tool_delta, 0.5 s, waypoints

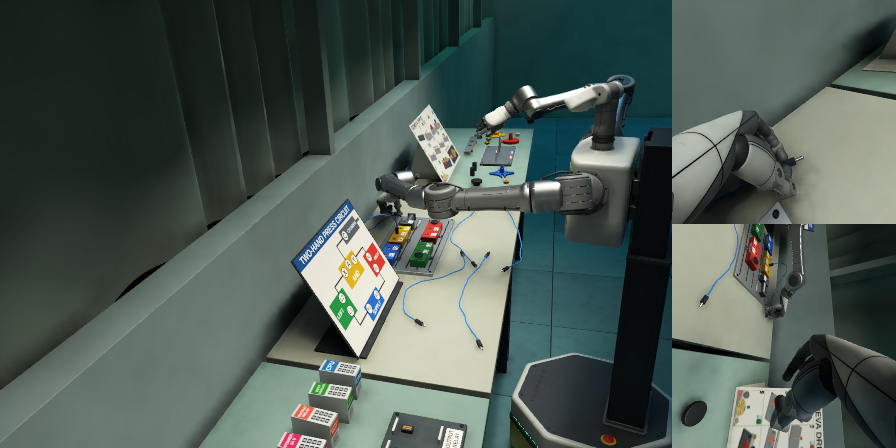R 565 654 2319, -32 74 59, -88 -1 -47, 12, tips 16 31 122, 18 71 123, 7 47 80, -11 44 71. L 160 895 2129, 19 95 24, 75 2 -67, 0, tips 18 -39 122, 19 -62 124, 7 -47 76, -11 -44 69. Base. Camera 899, -3 40 92, 100 8 0

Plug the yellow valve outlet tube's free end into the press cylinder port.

R500500500t500500500i500500500m500500500r500500499 L512507443499486503500t500493498i501507497m500500497r500499496 B500500500
